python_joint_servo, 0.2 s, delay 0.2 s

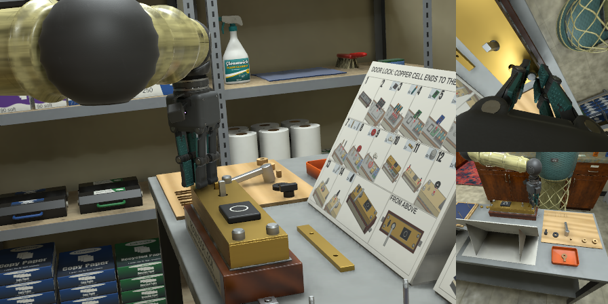R joints 90 44 87 124 -92 -87 -145, 591 -89 103, 0 0 -100, -71 71 0, 19. Torso joints 664. Camera 509 -1206 381, 12 97 -21, 99 -14 -8
arm.servo_j([1.567, 0.761, 1.515, 2.156, -1.602, -1.526, -2.534])
arm.gripper.move(0.019)
torso.move(0.664)

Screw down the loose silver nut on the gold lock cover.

arm.servo_j([1.573, 0.762, 1.510, 2.156, -1.599, -1.520, -2.653])
arm.gripper.move(0.000)
